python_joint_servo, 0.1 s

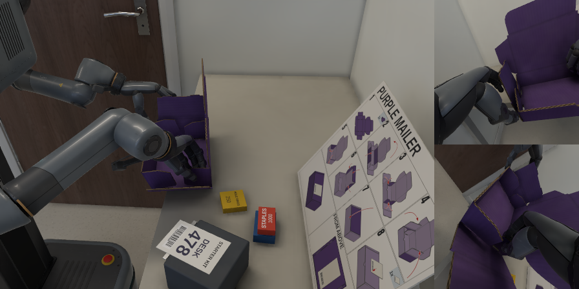R joints 16 32 -40 114 42 -58 -48, 518 -27 818, 45 1 -89, -1 100 1, 0, tips 15 39 122, 24 53 125, 6 52 124, -13 52 120. L joints -41 18 -29 133 -42 -37 72, 404 183 848, 47 -21 -86, -84 -40 -36, 60, tips 17 -9 124, 27 -85 125, 6 -85 124, -16 -86 121. Torso joints 649. Base. Camera 647 -687 1394, -8 80 -59, 100 8 -2
right.servo_j([0.285, 0.559, -0.704, 1.998, 0.727, -1.009, -0.839])
right.gripper.move(0.000)
right.move_thumb(0.015, 0.039, 0.122)
right.move_index(0.024, 0.053, 0.125)
right.move_middle(0.006, 0.052, 0.124)
right.move_ring(-0.013, 0.052, 0.120)
left.servo_j([-0.707, 0.310, -0.498, 2.316, -0.737, -0.645, 1.254])
left.gripper.move(0.060)
left.move_thumb(0.017, -0.009, 0.124)
left.move_index(0.027, -0.085, 0.125)
left.move_middle(0.006, -0.085, 0.124)
left.move_ring(-0.016, -0.086, 0.121)
torso.move(0.649)
base.move(0.000, 0.000, 0.000)

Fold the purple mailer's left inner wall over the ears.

right.servo_j([0.280, 0.557, -0.712, 1.979, 0.733, -1.002, -0.849])
right.move_thumb(0.020, 0.061, 0.113)
right.move_index(0.023, 0.037, 0.118)
right.move_middle(0.006, 0.047, 0.121)
right.move_ring(-0.013, 0.050, 0.119)
left.servo_j([-0.770, 0.309, -0.527, 2.329, -0.834, -0.634, 1.324])
left.move_thumb(0.017, -0.008, 0.124)
left.move_index(0.027, -0.084, 0.126)
left.move_middle(0.006, -0.084, 0.124)
left.move_ring(-0.016, -0.085, 0.121)
